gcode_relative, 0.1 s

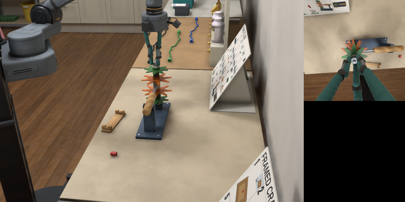R 539 -162 228, -1 0 -100, 14 -99 0, 21. Base. Camera 43 -1511 792, 29 84 -46, 94 -35 -4

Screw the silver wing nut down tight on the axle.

G91 G1 X0.0 Y0.0 Z0.0 A0.0 B0.0 C0.1 S35.9
